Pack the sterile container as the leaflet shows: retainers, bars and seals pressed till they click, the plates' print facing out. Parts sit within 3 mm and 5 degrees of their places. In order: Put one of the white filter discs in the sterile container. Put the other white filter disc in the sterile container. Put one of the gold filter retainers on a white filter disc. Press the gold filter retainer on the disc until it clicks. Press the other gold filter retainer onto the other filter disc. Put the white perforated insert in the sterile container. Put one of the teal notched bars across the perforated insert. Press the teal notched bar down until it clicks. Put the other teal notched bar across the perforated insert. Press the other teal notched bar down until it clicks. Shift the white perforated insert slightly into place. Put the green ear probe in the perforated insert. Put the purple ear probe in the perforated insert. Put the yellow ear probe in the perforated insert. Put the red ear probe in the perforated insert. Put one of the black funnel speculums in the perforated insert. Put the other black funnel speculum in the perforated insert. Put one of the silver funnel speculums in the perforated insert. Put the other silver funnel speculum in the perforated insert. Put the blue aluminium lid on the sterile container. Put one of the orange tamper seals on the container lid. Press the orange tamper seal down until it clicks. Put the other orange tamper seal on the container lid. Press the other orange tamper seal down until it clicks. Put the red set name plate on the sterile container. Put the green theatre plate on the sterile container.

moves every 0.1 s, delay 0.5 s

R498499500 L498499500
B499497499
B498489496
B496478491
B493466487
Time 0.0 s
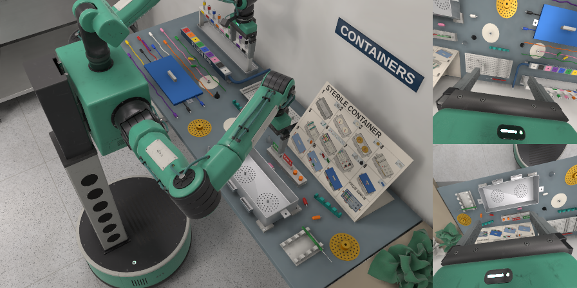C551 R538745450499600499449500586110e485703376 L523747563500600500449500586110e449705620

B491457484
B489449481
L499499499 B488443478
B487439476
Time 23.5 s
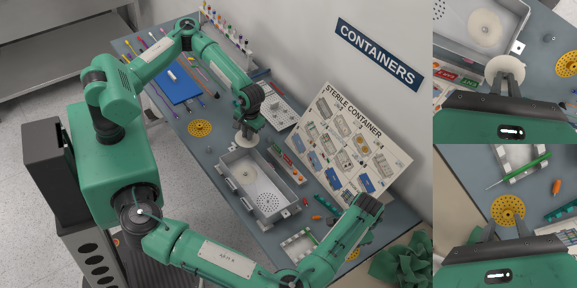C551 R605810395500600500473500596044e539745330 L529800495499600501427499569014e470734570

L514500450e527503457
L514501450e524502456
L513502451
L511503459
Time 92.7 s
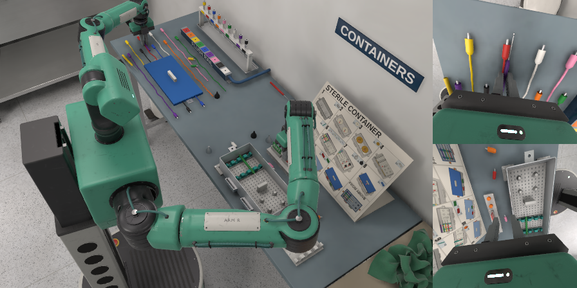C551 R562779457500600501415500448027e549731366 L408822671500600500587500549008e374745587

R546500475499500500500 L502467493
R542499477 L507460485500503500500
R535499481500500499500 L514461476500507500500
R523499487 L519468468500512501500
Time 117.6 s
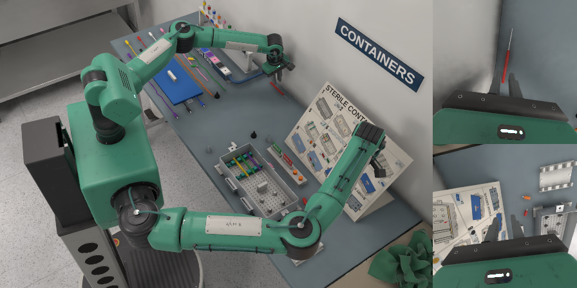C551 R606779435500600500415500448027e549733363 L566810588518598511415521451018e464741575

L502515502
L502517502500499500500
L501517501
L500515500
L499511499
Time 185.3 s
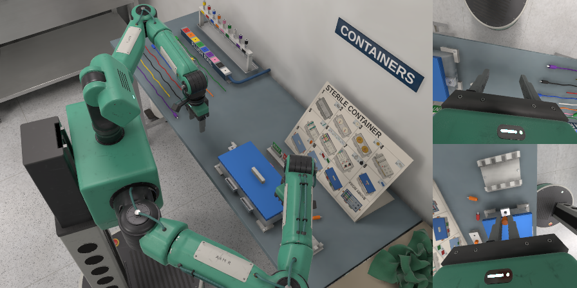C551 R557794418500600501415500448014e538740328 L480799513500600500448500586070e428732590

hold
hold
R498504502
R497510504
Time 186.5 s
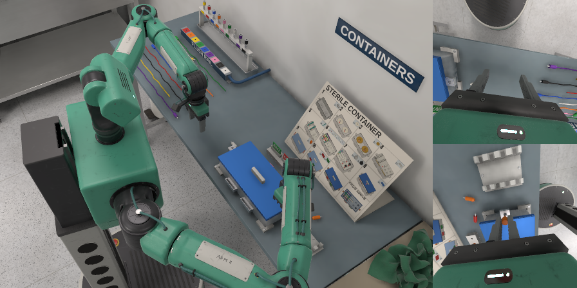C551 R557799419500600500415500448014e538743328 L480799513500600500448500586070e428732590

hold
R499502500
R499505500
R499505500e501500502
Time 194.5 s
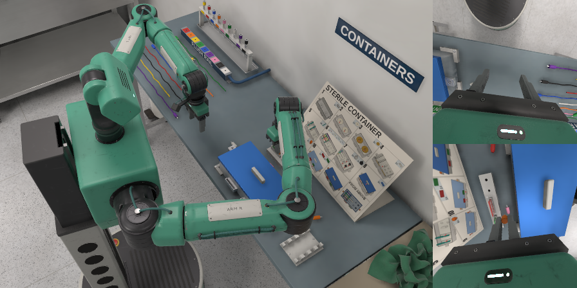C551 R553791476500600500415500448014e549738383 L480798513500600500448500586070e428732590

R457504515e493500527
R467506511
R482503505
hold
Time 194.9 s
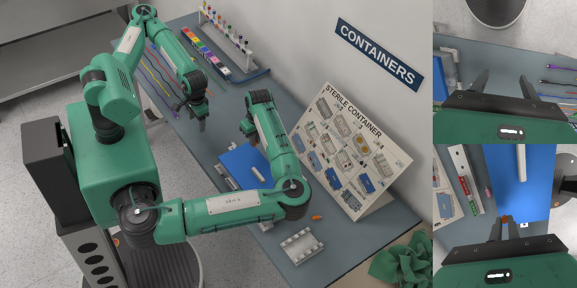C551 R530792484500600500415500448014e548738392 L480799513500600500448500586070e428732590

hold
hold
R498505497
R498511496
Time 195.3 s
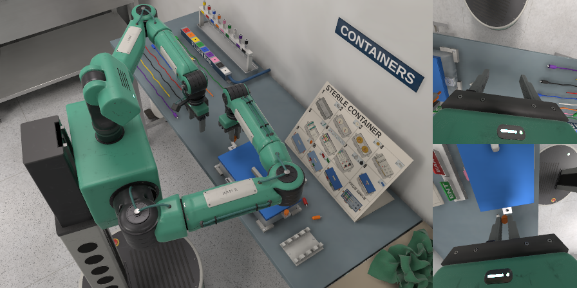C551 R514794491500600500415500448014e545738403 L480799513500600500448500586070e428732590

R499514496
R500514497
R500513499
R499511499
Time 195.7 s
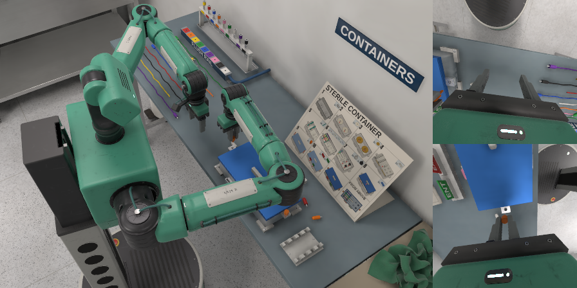C551 R514794491500600500415500448014e545738404 L480799513500600500448500586070e428732590

R499507499
R500504499
hold
hold
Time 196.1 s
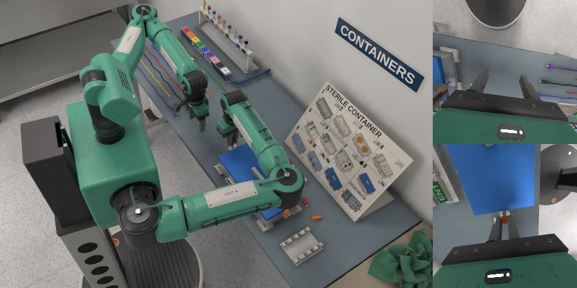C551 R513799490500600500415500448014e546741404 L480799513500600500448500586070e428732590

hold
R499502499
R499505499
R499505499
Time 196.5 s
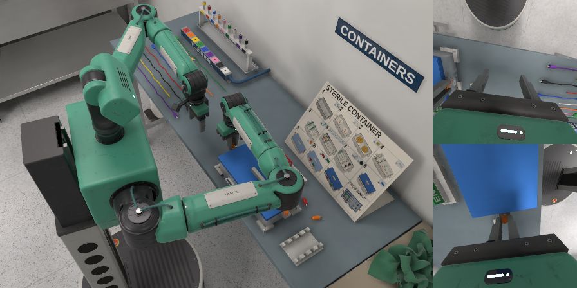C551 R513803490500600500415500448014e546743404 L480799513500600500448500586070e428732590

R500502499500500500510
hold
R499500499
hold
R499498498
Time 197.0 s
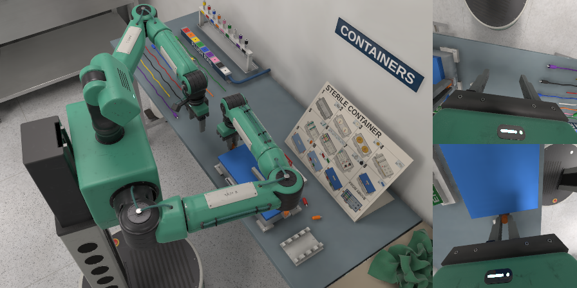C551 R513804490500600500415500448014e545744404 L480799513500600500448500586070e428732590

R500492498
R500487498
R500489498
R500494498501500500500
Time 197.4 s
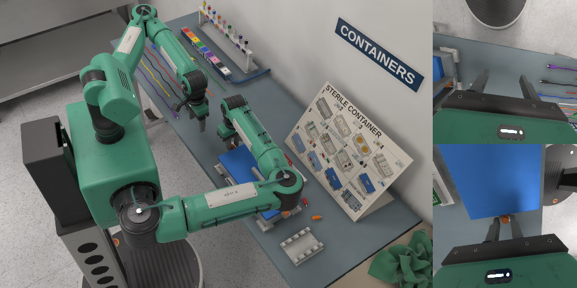C551 R513805490500600499415500448024e545745404 L480799513500600500448500586070e428732590

hold
hold
R499499499500500500476
hold
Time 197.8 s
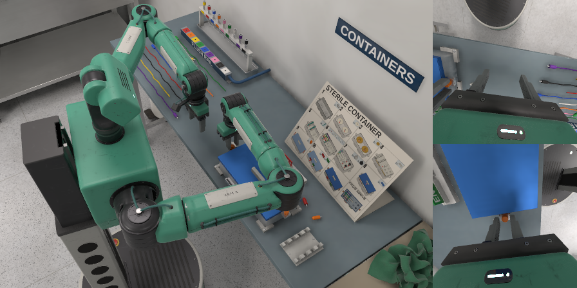C551 R513802490500600499415500448024e546743404 L480799513500600500448500586070e428732590

hold
R500499498
R500500498
R500503499
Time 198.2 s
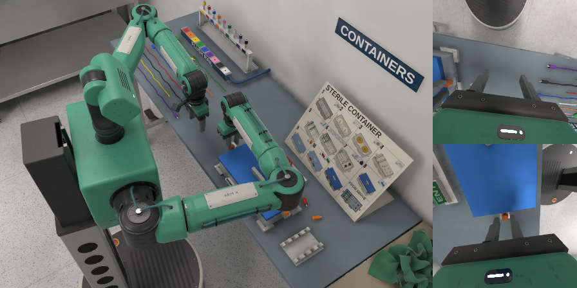C551 R513801490500600500415500448024e546743403 L480799513500600500448500586070e428732590

R499507499
R499509499
R499512498e500503500
R499516498e500505500
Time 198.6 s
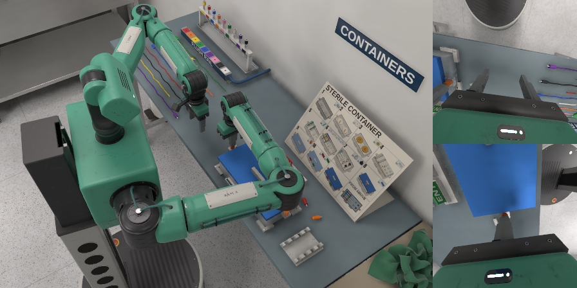C551 R513801490500600500415500448000e546743403 L480799513500600500448500586070e428732590

R500518498e500508500
R500519498e499512501 Le500497500
hold
hold
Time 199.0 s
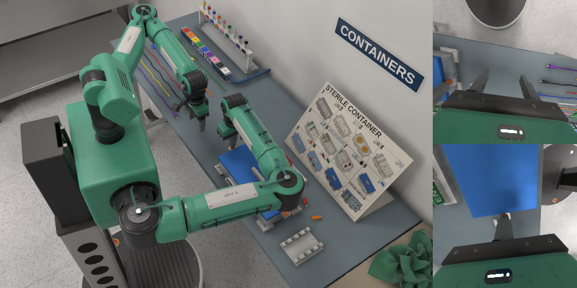C551 R513802490500600500415500448000e546744403 L480799513500600500448500586070e428732590

hold
R500514498
R499509498
R499502498
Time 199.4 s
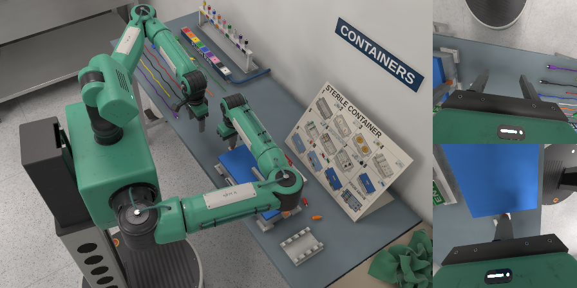C551 R513803490501600501415501448000e546743403 L479799513500600500448500586070e428732590

R501494498500502500540
R511488496500508500540
R521484493500515500540
R527488492500523500529
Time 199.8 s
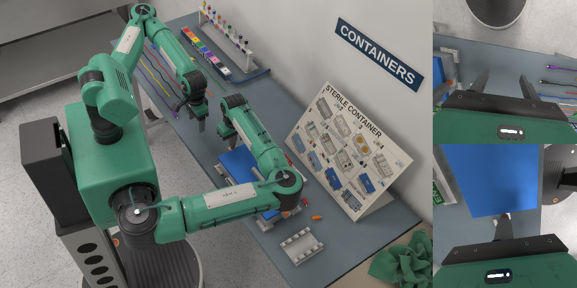C551 R513803490500600501415501448000e546743403 L480799513500600500448500586070e428732590

R529493492501527500500
R531496492501529500500e503495487
R530498492500529500500
R530498492500530500500
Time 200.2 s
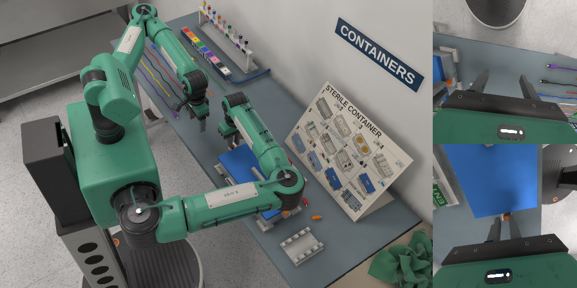C551 R514801490500600500413500450019e546742402 L480799514500600500448500586070e428732590

R530499492500530500500
R531499492500529500500
R530500493500529500500
R530500493500529500500
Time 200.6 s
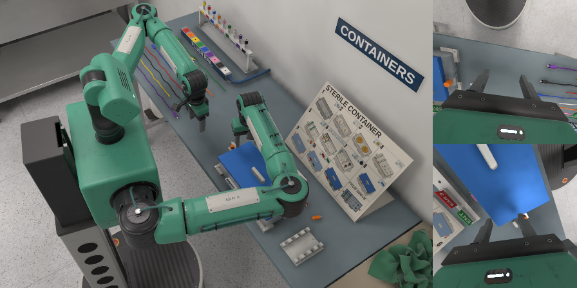C551 R528797486500600500401500488058e548740396 L480799513500600500448500586070e428732590

R530500492500529499500e501500493
R530501492500529499500e501499495
R529502492501528500500e501500496 Le501502500
R527504493501523500500
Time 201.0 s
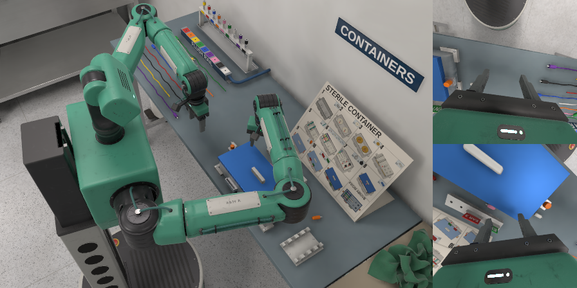C551 R540797484500600500404500527058e548740391 L480799513500600500448500586070e428732590

R523506494500516499500
R513502496500508499500
R503501497500503500500
hold
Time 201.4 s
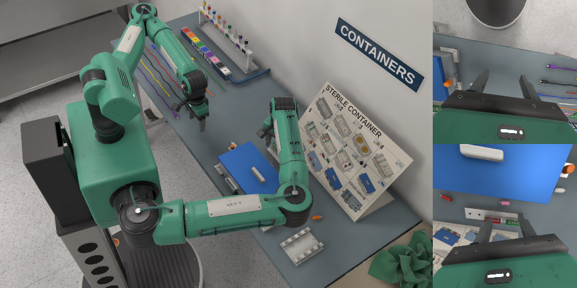C551 R553797481500600500424500565058e549740388 L480799513500600500448500586070e428731590

hold
R500506499500499500500
R501513499500498500500
R501517498
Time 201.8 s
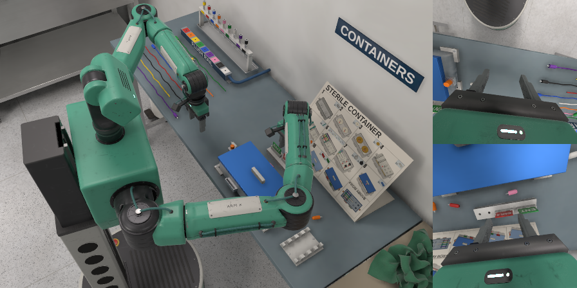C551 R564799479500600500448500585058e549741387 L480799513500600500448500586070e428732590

R500517498
R499515498
R499512499
R499509499
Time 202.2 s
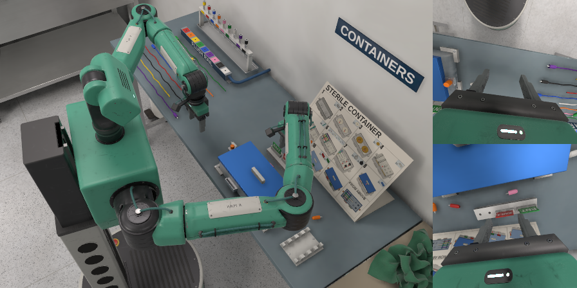C551 R564800479500600500448500585058e549741387 L480799513500600500448500586070e428732590

R499505499
hold
hold
R500499499500500499485
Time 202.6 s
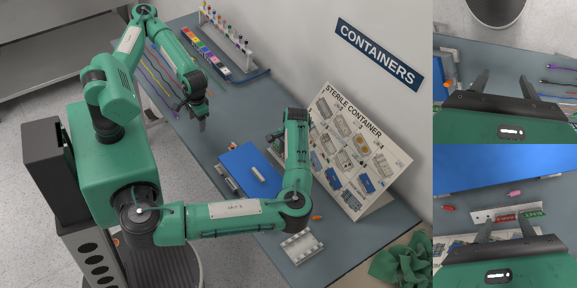C551 R564808478500600500447500585058e549746387 L480799513500600500448500586070e428732590

hold
hold
hold
R499499498501500500493
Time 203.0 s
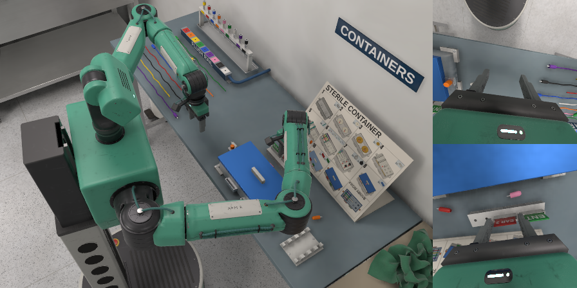C551 R564810478500600500447500585058e549747387 L480799513500600500448500586070e428732590

hold
hold
R499496499
R499492500
R499489499
